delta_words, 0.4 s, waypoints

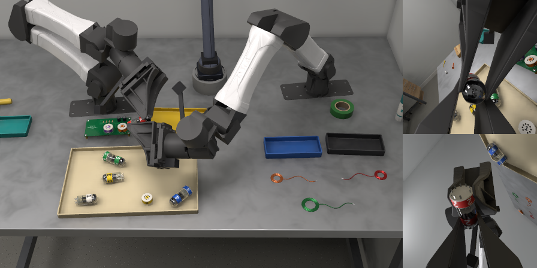R -149 807 878, 54 20 -82, 36 82 44, 21. L -175 826 864, -95 21 23, 31 78 55, 24. Camera 955, -2 70 71, 100 2 0

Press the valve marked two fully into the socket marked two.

R left 1 down 1 away 1 tipaway 0 close 10 L up 1 tipaway 0 open 15
